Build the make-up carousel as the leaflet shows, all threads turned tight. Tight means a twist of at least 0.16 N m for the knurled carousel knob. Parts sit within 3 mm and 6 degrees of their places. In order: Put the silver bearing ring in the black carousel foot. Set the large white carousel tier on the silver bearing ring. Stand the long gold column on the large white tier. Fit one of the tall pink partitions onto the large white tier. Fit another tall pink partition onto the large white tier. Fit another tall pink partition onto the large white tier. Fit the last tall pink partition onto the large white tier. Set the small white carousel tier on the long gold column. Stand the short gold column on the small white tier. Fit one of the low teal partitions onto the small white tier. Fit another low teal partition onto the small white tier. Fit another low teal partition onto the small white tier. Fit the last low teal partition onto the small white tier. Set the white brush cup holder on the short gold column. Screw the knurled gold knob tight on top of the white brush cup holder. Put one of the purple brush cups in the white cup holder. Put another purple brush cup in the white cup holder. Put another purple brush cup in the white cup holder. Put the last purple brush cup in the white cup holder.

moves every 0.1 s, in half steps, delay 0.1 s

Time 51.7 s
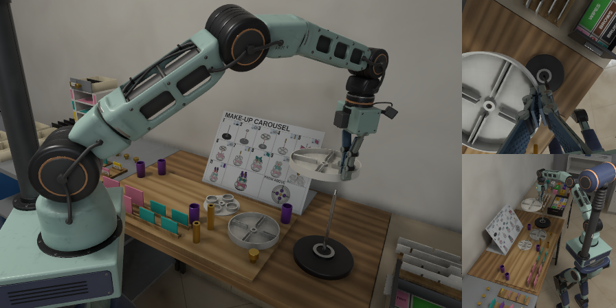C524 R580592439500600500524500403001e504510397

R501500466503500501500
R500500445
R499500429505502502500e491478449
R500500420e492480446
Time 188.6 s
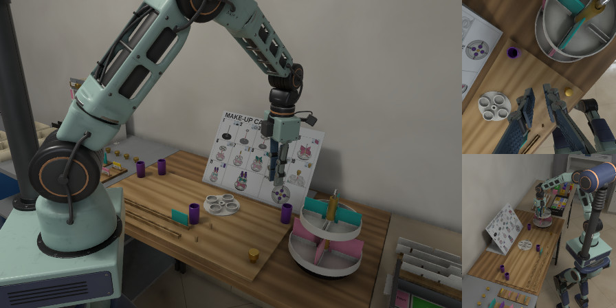C524 R531606454501600500527500404020e481489397

R399530526501536502500
R398532527501536502500
R398532527500534500500
R399530526498534501500
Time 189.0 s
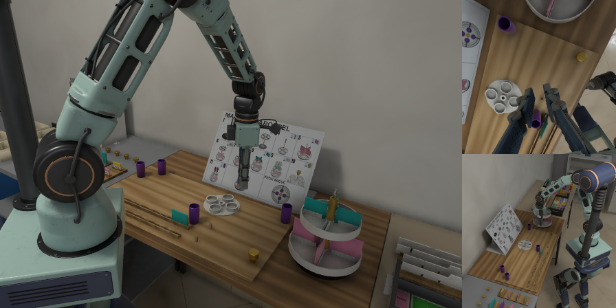C524 R509613459501600501500501400020e472486403

R399530526499536503500
R399534524501536502500e474498528
R397536521500536500500
R400540513500536500500
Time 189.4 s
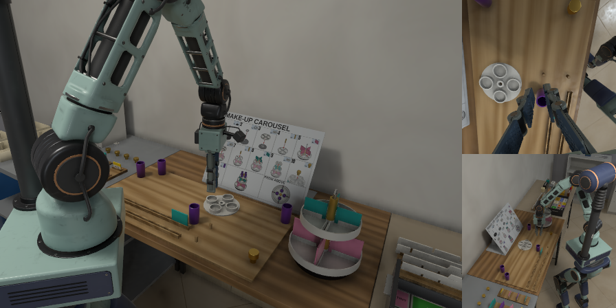C524 R487620464501600500474500403020e465486410

R402544505501536502500
R418542500501530502500
R443532496501522502500
R467518496501512502500
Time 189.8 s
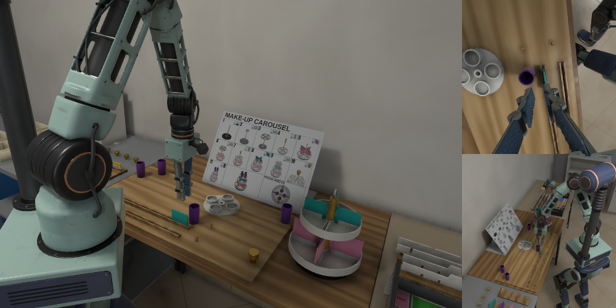C524 R467629465500600499452500412020e458487418

R488506497
hold
R500500500500500500500
hold
